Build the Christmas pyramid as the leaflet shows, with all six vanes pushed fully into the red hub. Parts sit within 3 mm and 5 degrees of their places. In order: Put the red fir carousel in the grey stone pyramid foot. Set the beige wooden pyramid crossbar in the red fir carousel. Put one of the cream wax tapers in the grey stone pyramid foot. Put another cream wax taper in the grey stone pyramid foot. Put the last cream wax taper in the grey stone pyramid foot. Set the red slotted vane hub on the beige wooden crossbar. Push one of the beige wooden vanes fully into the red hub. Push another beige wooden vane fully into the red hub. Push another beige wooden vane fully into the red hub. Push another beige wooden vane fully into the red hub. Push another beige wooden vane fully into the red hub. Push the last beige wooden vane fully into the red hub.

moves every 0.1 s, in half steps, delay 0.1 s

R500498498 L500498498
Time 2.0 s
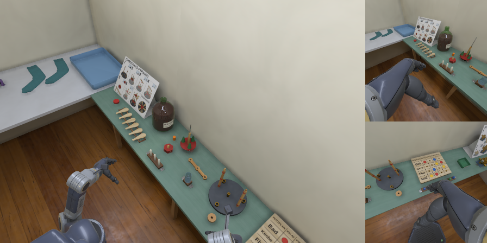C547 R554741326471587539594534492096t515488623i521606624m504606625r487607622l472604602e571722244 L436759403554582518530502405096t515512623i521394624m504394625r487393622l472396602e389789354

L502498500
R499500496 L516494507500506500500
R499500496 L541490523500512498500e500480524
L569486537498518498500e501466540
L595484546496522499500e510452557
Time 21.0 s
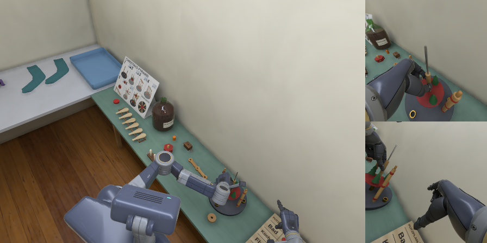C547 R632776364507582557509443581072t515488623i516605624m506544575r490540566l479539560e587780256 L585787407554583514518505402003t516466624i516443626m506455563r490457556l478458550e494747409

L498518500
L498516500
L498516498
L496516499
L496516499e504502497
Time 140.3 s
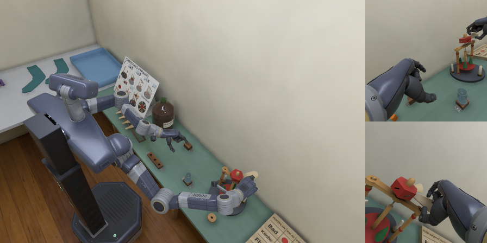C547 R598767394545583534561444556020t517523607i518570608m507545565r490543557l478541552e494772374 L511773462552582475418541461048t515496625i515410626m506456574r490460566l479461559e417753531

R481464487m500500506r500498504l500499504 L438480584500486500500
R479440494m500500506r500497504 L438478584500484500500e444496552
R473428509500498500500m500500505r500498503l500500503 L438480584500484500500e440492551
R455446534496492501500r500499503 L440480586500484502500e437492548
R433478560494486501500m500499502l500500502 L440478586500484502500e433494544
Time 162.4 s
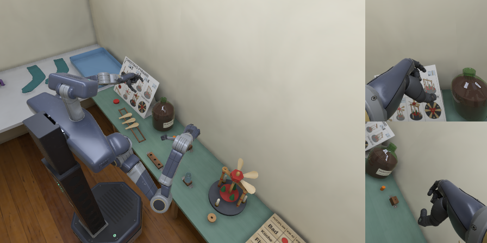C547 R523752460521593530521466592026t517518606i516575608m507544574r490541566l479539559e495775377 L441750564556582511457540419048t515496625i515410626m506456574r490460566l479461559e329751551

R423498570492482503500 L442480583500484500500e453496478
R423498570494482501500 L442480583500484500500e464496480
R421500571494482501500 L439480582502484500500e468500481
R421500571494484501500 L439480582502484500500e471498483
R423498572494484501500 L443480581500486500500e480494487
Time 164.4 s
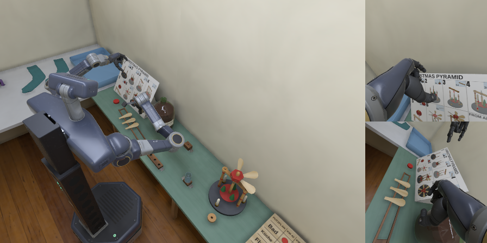C547 R443781535502600509464492593026t517518606i516575608m507544574r490541566l479539559e503758453 L415741601552582524477540411048t515496625i515410626m506456574r490460566l479461559e317749544

R443564555496486501500
R443564555496488503500
R441564555496488503500e450516551
R441564555496486501500e448510550
R443562555496486503500
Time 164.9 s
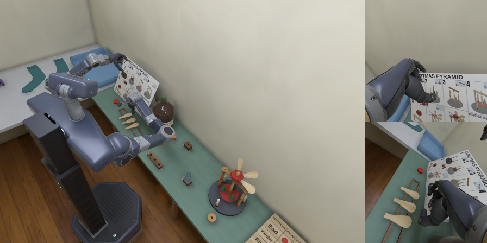C547 R426799551501600504452497588026t517518606i516575608m507544574r490541566l479539559e489762468 L415741601552582524477540411048t515496625i515410626m506456574r490460566l479461559e317749544

R446562550496488503500
R461562535498492502500
R481560520500496500500
R495548507500498500500
R500534500
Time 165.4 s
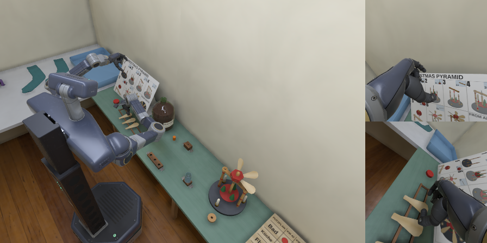C547 R417815559500600501446499584026t517518606i516575608m507544574r490541566l479539559e478768474 L415741601552582524477540411048t515496625i515410626m506456574r490460566l479461559e317749544

R502518498
hold
hold
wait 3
R503498495 L503498493
hold
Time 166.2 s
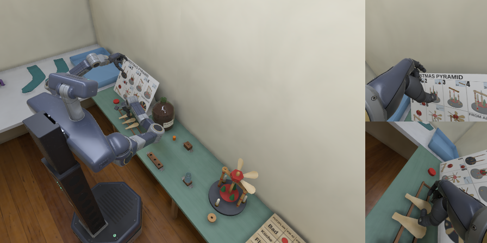C547 R417818559499600501446499584026t517518606i516575608m507544574r490541566l479539559e478769474 L415741601552582524477540411048t515496625i515410626m506456574r490460566l479461559e317749544

R501500496
hold
hold
R500510498e500498500
R500522498
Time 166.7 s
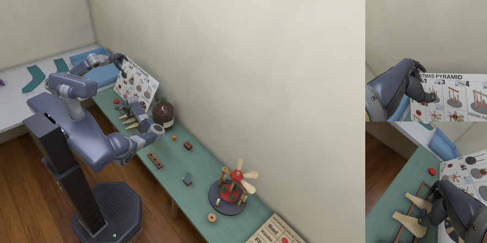C547 R417819559499600501446499584026t517518606i516575608m507544574r490541566l479539559e478769473 L415741601552582524477540411048t515496625i515410626m506456574r490460566l479461559e317749544

R500524500
R500524498
R500520498
R500516498
R500508498
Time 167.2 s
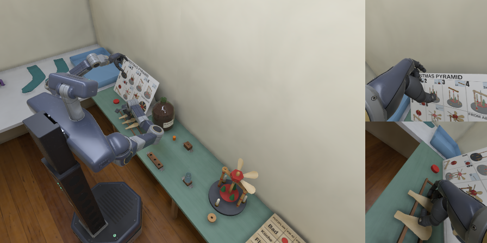C547 R417825559499600501446499584026t517518606i516575608m507544574r490541566l479539559e476772473 L415741601552582524477540411048t515496625i515410626m506456574r490460566l479461559e317749544

R499502496
hold
hold
Rt500503500i500496500
Rt500504500i501495500
hold
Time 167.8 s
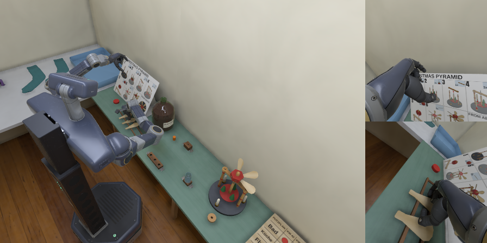C547 R417826559499600501446499584024t517519606i516573608m507544574r490541566l479539559e476772473 L415741601552582524477540411048t515496625i515410626m506456574r490460566l479461559e317749544

Rt500503500i500495500
Ri500495500
Ri500495500
Rt501503500i501495500
Rt501504500i501495500
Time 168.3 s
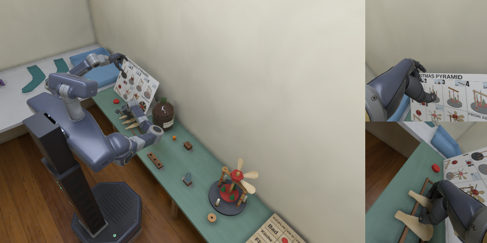C547 R417826559499600501446499584017t516523606i517566608m507544574r490541566l479539559e476772473 L415741601552582524477540411048t515496625i515410626m506456574r490460566l479461559e317749544

Rt500501499i500499499
Rt500503499i501497498m500500498r500500497l500500498
Rm500500497
Rt500504499i501495498m500500497r500500497l500500497
R500498498m500500497r500500497
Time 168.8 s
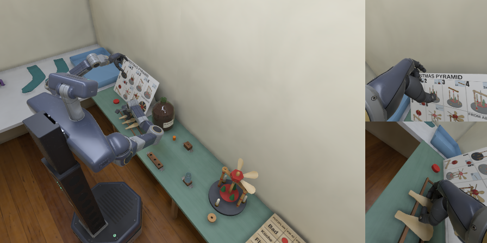C547 R417825559499600501446499584015t517525607i518566608m507544572r490541564l479539557e476772473 L415741601552582524477540411048t515496625i515410626m506456574r490460566l479461559e317749544

R500490498m500500497r500500497l501501498
R500480498m500500497r500500497l501501498
R502474498
R502472498m500500497r500501497l500500498
R500476498
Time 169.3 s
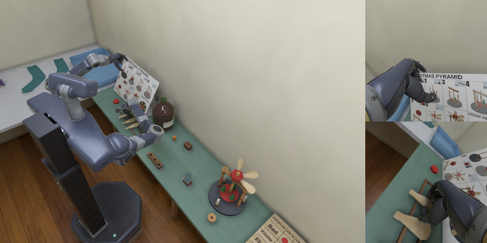C547 R417822559500600501446499584015t518525607i518566608m507544568r490541560l479540554e477770473 L415741601552582524477540411048t515496625i515410626m506456574r490460566l479461559e317749544

R500482498
Rm500501498r500501499l500501499
hold
hold
R511484484502504500500
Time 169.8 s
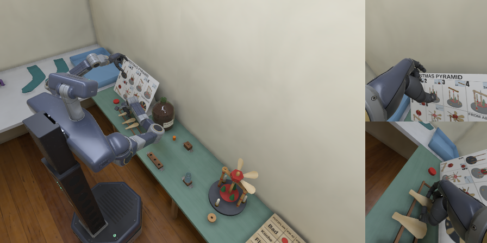C547 R417819559499600501446499584015t518525607i518566608m507545564r490542558l478541552e477770474 L415741601552582524477540411048t515496625i515410626m506456574r490460566l479461559e317749544

R525470469504510497500e535490482
R538454453503516495500e550484471
R548440441503520493500e556484462
R553436434503524493500e556482458
R553436434503524493500e552480458
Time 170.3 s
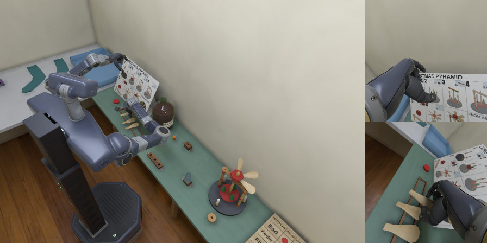C547 R427807549503600504457498590015t518526607i518566608m507545564r490542558l478541552e491766464 L415741601552582524477540412048t515496625i515410626m506456574r490460566l479461559e317749544

R554434436505522493500e546478459
R554434436505522493500e542478460 L503500495
R553434434503524493500e538474463 L513502480500504500500
R553434434503524493500e533470466 L525506459500506500500
R553434434503524493500e532468464 L540510438502510500500
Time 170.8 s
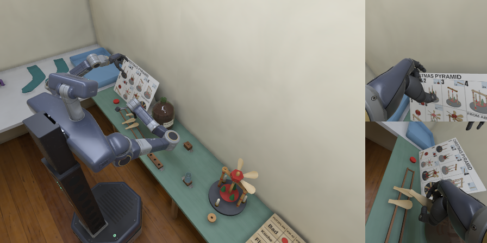C547 R442790531510599508479495598015t518526607i518566608m507545564r490542558l478541552e503760453 L417742598553582523475540412048t515496625i515410626m506456574r490460566l479461559e317750544

R556434435503524493500 L553516422500514500500
R555438433503524491500t498502499 L558518415500516500500e523502514
R555440431503524491500 L558518413500516500500e525498516
R559444429503526493500 L558518413500516500500e536502520
R561452428503526493500 L558518413500516500500e543502523
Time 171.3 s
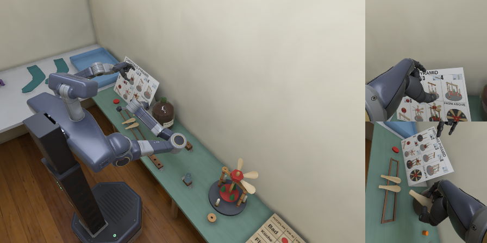C547 R457773513519598509501491600015t517526607i518566608m507545564r490542558l478541552e510752441 L432747577555582516464541416048t515496625i515410626m506456574r490460566l479461559e324751548

R564460426505526491500 L558518413500516500500e551500524
R566466423505528491500e521466425 L558518413500516500500e557498525
R565474422505530491500e525440402 L558518413500516500500e561496524
R567482419505530491500e517444391 L558518413500516500500e569496522
R567490419505530491500e505474391 L558516413500516500500e577496521
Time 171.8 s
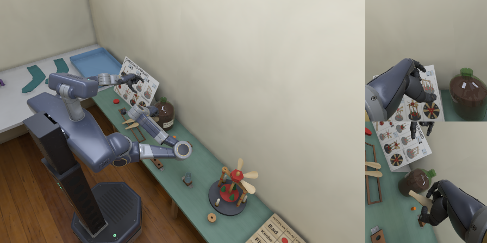C547 R476763493529596508526484595015t517526607i518566608m507545564r490542558l478541552e516741417 L448752553557582508452541423048t515496625i515410626m506456574r490460566l479461559e339750555

R567494419505530493500e491480382 L558518415500516500500e578498519
R567498419505528493500e481492378 L558518415500516500500e584498514
R567498421505528491500e472514385 L556518413500516500500e590498506
R565498422505530491500e461530395 L556518415500516500500e592500502
R565500422505530491500e451538397 L556518415500516500500e589500499
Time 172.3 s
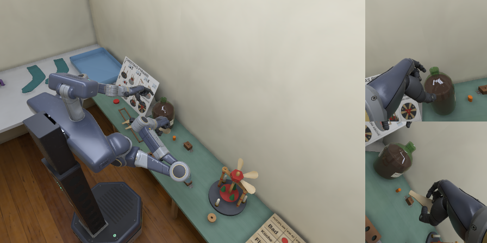C547 R495762471537593504550477583015t517526607i518566608m507545564r490542558l478541552e509742385 L465758529557582499440541431048t515496625i515410626m506456574r490460566l479461559e363750558

R565500422505530491500e440542401 L556518415500516500500e592500492
R565500422506530491500e431544409 L556518415500514500500e591504484
R565500422506530491500e428558425 L556518415498514500500e590504478
R567498421505530491500e428560439 L556518415500516500500e585504475
R568498423505528491500e429556452 L557518417500516498500e578506468
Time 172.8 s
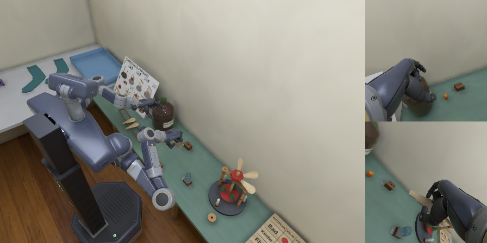C547 R514763449544590497569468564015t516526607i518566608m507545564r490542558l478541552e490757362 L481763505556582490431540440048t515496625i515410626m506456574r490460566l479461559e388750553

R566498423506528491500e435574477 L557518417500516498500e572506461
R564498424506530491500e446596505 L556516415500516498500e572504459
R566498423506530491500e458600528 L554518415500516500500e569504455
R566498423505530491500e466592538 L554518415500516500500e565506452
R565498422505530491500e474582547 L555518417500516498500e560506449
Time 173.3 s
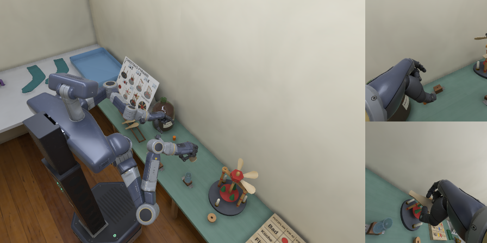C547 R534762427549586490581459541015t516526607i518566608m507545564r490542558l478541552e476781363 L498768481554582482423540451048t515496625i515410626m506456574r490460566l479461559e408751541

R566498423505530491500e483572552 L557516417500516498500e557504445
R566498423506530489500e492560558 L556516415500514500500e555504442
R566498423506530489500e498550559 L554516415500514500500e550502438
R566498423505530491500e506538560 L555516417500516498500e544502437
R566496425505530491500e512522545 L555516419500516498500e540502436
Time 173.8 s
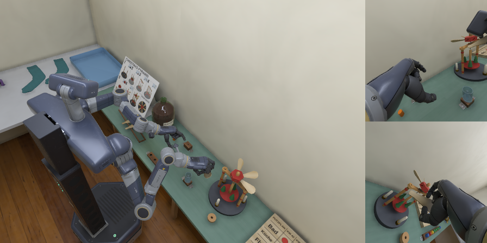C547 R553763405551583480586451514015t516526607i518566608m507545564r490542558l478541552e474796379 L514774457551582475416540463048t515496625i515410626m506456574r490460566l479461559e423752524

R566496425506530489500 L550516426498514498500e536502437
R568496425506530489500 L535510445498510498500e524500453
R567496429506528489500 L520504466500506498500
R562498449504524489500 L508500486
R552502475503520491500 L500498498
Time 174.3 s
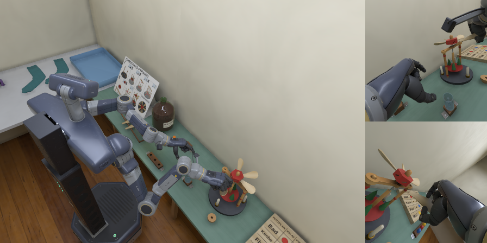C547 R572763384550581470582445488015t516526607i518566608m507545564r490542558l478541552e478795381 L525777441548582469413541472048t515496625i515410626m506456574r490460566l479461559e429752513

R535504502501512494500
R518504519
R505502517
hold
hold
